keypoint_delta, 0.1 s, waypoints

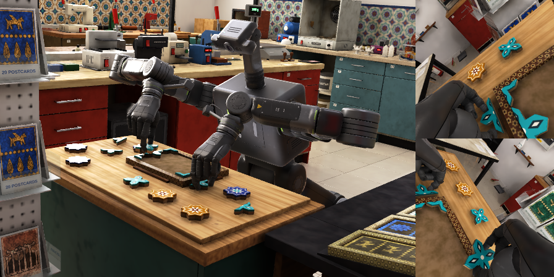R -144 407 1411, 0 100 -1, -26 -1 -96, 16, tips 15 25 124, 15 69 125, 6 44 66, -10 40 59, -21 40 53. L 23 462 1276, 0 100 0, 69 0 72, 19, tips 15 -23 124, 15 -70 125, 6 -44 74, -10 -40 66, -22 -39 60. Base. Camera 489, 2 26 97, 100 -7 0

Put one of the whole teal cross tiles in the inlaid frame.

R553512529494499486511500514t501516496i502484496m500501497r500502497l500501498 L499502499497500498503500504t500499500i500501500m500500500r501500500l501500499 B500500500
